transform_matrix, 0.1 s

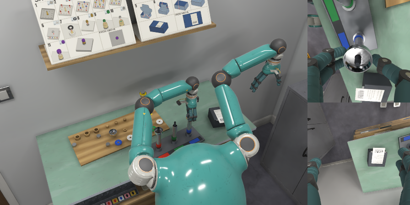R 341 -490 405, 0 0 -100, 0 100 0, 126, tips 0 -75 146, 12 74 147, -12 74 147. L 458 -138 173, -2 -2 -100, 100 -6 -2, 42, tips 0 29 145, 12 -29 146, -12 -30 147. Base. Camera -671 374 1376, 72 -19 -67, -26 -96 -1
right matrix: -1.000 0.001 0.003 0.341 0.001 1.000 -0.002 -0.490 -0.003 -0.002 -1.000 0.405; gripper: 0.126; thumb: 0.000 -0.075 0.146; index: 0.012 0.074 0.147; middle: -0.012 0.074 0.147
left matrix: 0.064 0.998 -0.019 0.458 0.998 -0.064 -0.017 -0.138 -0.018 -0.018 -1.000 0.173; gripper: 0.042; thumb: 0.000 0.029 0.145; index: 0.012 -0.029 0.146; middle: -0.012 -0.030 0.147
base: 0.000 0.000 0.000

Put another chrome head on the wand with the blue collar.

left matrix: 0.076 0.997 -0.020 0.458 0.997 -0.076 -0.016 -0.138 -0.018 -0.018 -1.000 0.172; gripper: 0.044; thumb: 0.000 0.031 0.145; index: 0.012 -0.031 0.146; middle: -0.012 -0.032 0.147
